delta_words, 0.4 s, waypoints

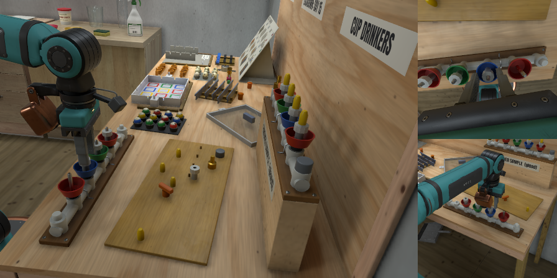R -248 388 604, -1 100 0, 3 0 -100, 35. Camera 496, 3 48 87, 100 -6 0

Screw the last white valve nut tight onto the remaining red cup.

R right 79 up 3 away 13 ccw 35 open 3
